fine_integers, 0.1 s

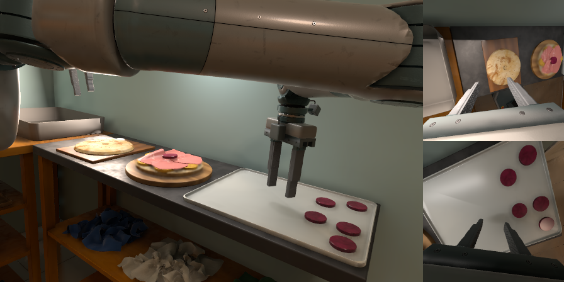R 479 -526 59, 0 1 -100, -70 -71 0, 62. L 684 291 225, -6 -26 -96, -21 -94 27, 80. Base. Camera -198 -564 307, 92 32 -22, 34 -94 8
47932,-52555,5865,-29015,11901,40,6152,68378,29101,22498,28516,-3135,-403,8000,0,0,0

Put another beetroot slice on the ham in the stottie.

46124,-59017,4738,-29115,11646,60,6152,68395,29096,22482,28520,-3134,-411,8001,-6,9,2
